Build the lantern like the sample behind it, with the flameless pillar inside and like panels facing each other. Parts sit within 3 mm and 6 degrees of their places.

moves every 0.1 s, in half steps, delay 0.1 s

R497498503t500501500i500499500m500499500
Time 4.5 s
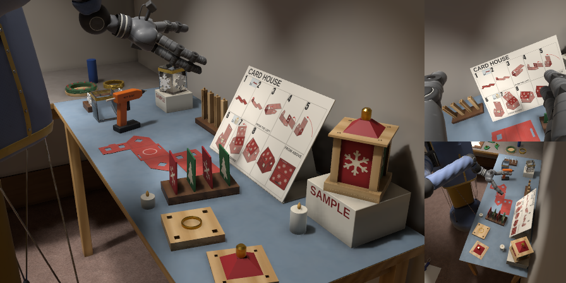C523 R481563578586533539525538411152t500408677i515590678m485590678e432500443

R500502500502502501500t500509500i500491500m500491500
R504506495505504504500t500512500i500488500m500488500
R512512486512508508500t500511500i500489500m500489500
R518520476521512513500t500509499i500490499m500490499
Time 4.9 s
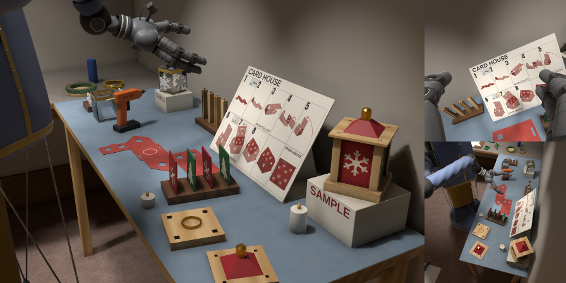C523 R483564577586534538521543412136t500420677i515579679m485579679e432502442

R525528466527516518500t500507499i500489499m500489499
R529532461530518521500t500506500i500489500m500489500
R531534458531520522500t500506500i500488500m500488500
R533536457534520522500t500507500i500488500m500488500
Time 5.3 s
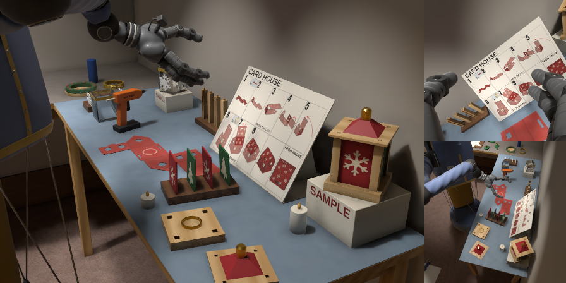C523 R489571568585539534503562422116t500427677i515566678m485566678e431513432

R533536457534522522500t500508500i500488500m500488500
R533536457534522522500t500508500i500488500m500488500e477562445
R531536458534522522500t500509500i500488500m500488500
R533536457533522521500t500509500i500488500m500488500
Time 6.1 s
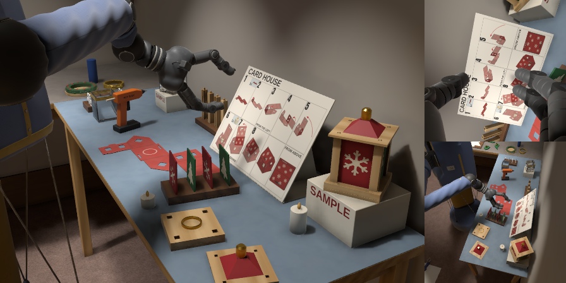C523 R504588548582550528458585468068t500448677i515539678m485539678e423536415

R533536457531526519500t500512500
R531536458531526519500t500507500i500499500m500499500e478542473
R531536458531526519500t500506499i500494499m500494499
R533534457530528518500t500504500i500499500m500499500
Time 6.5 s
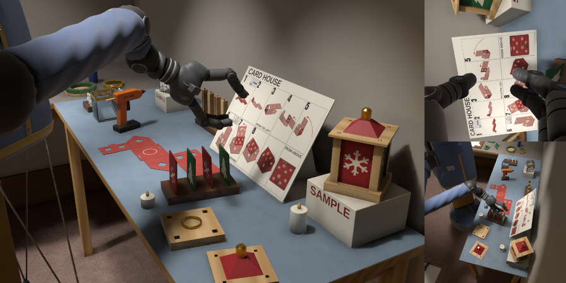C523 R511596538579556525443582498056t500458677i515536678m485536678e419545410

R533534457530528518500t500506499i500496499m500496499
R533534457531530516500t500512498i500493499m500493499
R531534458531530516500t500501500i500502500m500502500
R531534458529530515500
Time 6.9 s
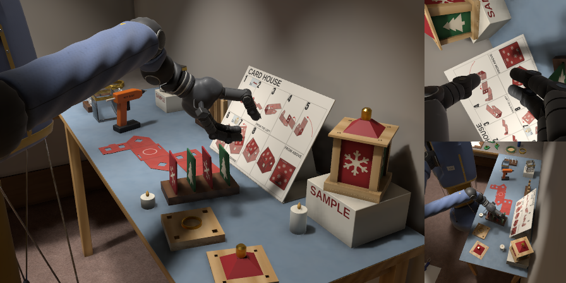C523 R518604528576561522435570529041t500467675i515531677m485531677e416554406

R533536457528530517500
R533534457528530517500e486534488
R533534457529532515500e488530495
R533534457529532515500
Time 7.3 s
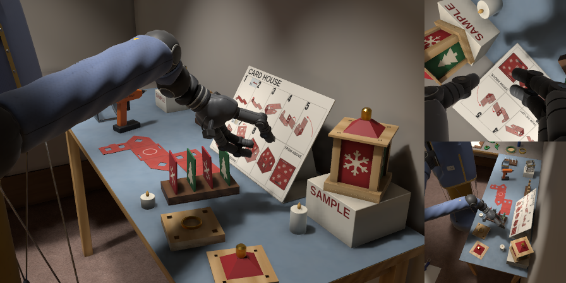C523 R525611519573565519436555554051t500463676i515536678m485536678e414559405

R531536458528532517500
R533532457527534515500
R531534458525534514500
R531536458526534512500
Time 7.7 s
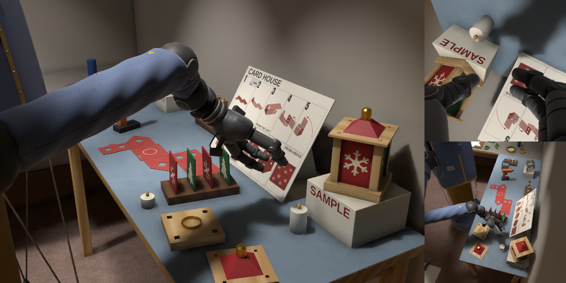C523 R532619510569570516447534578051t500463676i515536678m485536678e413565405

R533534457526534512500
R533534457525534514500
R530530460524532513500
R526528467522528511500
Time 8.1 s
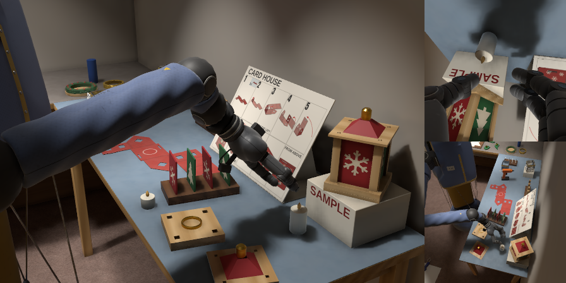C523 R540628499565575514469510594051t500463676i515536678m485536678e413574406

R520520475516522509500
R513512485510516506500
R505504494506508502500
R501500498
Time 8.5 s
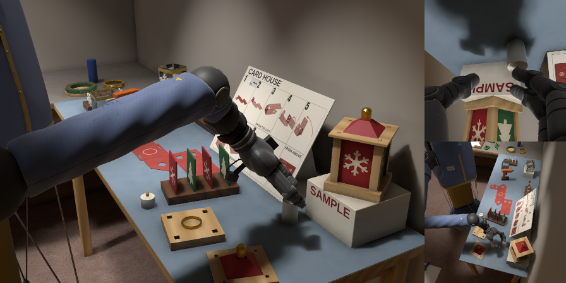C523 R543632494563577513480499598051t500463676i515536678m485536678e413577407

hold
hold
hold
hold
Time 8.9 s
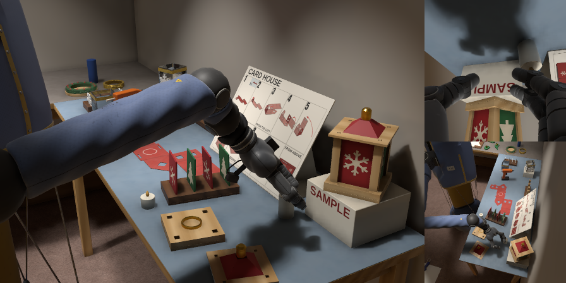C523 R543632494563576513480499598051t500463676i515536678m485536678e413577406

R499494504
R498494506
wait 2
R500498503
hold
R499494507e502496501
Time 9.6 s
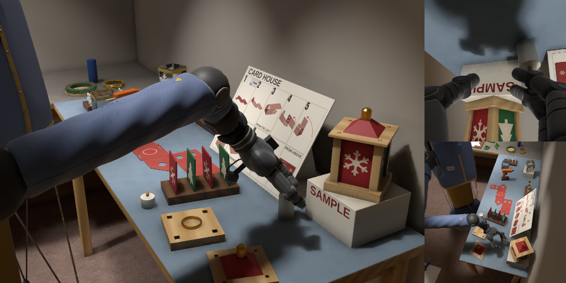C523 R543632495563576513480499598051t500463676i515536678m485536678e413577407

R495488514e506492505
R491486529e511494509
R487488545
R485492556498502499500
